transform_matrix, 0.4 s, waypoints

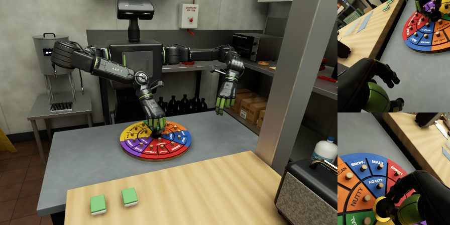R 456 -3 53, 2 -2 -100, 94 35 1, 11, tips 15 35 123, 24 62 125, 6 61 125, -10 40 66, -22 39 59. L 461 308 105, 4 -4 -100, -70 71 -5, 28, tips 15 -26 124, 23 -68 125, 6 -68 125, -10 -40 66, -21 -39 59. Base. Camera 1225 -246 522, -84 32 -43, 34 94 3
right matrix: -0.346 0.938 0.016 0.456 0.938 0.346 -0.016 -0.003 -0.021 0.010 -1.000 0.053; gripper: 0.011; thumb: 0.015 0.035 0.123; index: 0.024 0.062 0.125; middle: 0.006 0.061 0.125; ring: -0.010 0.040 0.066; little: -0.022 0.039 0.059
left matrix: -0.716 -0.698 0.037 0.461 -0.699 0.714 -0.040 0.308 0.001 -0.054 -0.999 0.105; gripper: 0.028; thumb: 0.015 -0.026 0.124; index: 0.023 -0.068 0.125; middle: 0.006 -0.068 0.125; ring: -0.010 -0.040 0.066; little: -0.021 -0.039 0.059
base: 0.000 0.000 0.000

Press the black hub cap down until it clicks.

right matrix: -0.346 0.938 0.014 0.454 0.938 0.346 -0.017 -0.004 -0.021 0.007 -1.000 0.039; gripper: 0.020; thumb: 0.015 0.028 0.125; index: 0.024 0.063 0.125; middle: 0.006 0.063 0.125; little: -0.021 0.039 0.059
left matrix: -0.716 -0.698 0.037 0.460 -0.699 0.714 -0.039 0.308 0.001 -0.054 -0.999 0.105; middle: 0.006 -0.068 0.126
